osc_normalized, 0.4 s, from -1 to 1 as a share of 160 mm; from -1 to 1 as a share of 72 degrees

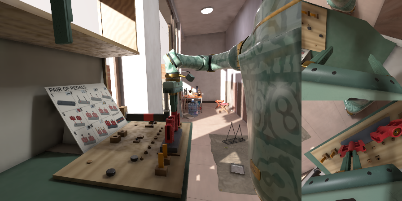R 372 -314 943, 0 0 -100, 29 96 0, 8. L 460 268 1141, 0 0 -100, 0 100 0, 110. Base. Camera 299 397 1078, 24 -96 -13, -97 -24 -5

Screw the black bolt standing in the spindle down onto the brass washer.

[0.004, 0.002, -0.005, -0.001, 0.001, -0.494, 0.87, 0.000, 0.000, 0.000, 0.000, 0.000, 0.000, -1.00, 0.000, 0.000, 0.000]
